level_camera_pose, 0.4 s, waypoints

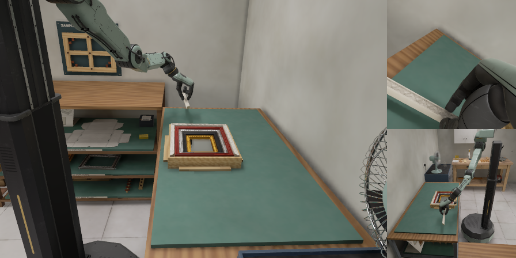R -30 477 1555, 3 100 9, 100 -3 9, 3, tips 20 41 148, 22 72 150, 8 54 76, -14 52 67. Base. Camera 614, 1 40 92, 100 -4 0
R493619639503600509600497509003t500500500i500500500m500500500r500500500 B500500500

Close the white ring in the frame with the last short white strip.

R493619638502600509600497509000t503516495i502485495m500499501
